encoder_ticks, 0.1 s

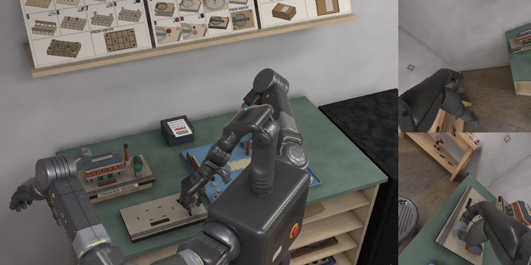R joints -65 129 22 123 27 -8 56, 340 -198 64, 1 -1 -100, 51 86 0, 20, tips 15 30 124, 23 65 125, 6 64 125, -9 40 58, -20 38 54. L joints 5 119 25 101 113 -76 22, 381 395 501, 0 0 -100, -100 0 0, 96, tips 15 12 123, 21 -106 124, 4 -106 125, -13 -107 122, -28 -104 102. Torso joints 393. Base. Camera -453 952 1454, 45 -66 -60, -82 -57 1
1313,3517,2298,3451,2352,1956,2686,20,15,30,124,23,65,125,6,64,125,-9,40,58,-20,38,54,2106,3405,2329,3197,3332,1185,2302,96,15,12,123,21,-106,124,4,-106,125,-13,-107,122,-28,-104,102,393,0,0,2048

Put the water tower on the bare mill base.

1304,3519,2307,3445,2353,1951,2689,5,15,41,121,23,61,124,6,58,123,-9,40,58,-20,38,54,2106,3405,2329,3197,3332,1185,2302,96,15,12,123,21,-106,124,4,-106,125,-13,-107,122,-28,-104,102,393,0,0,2048
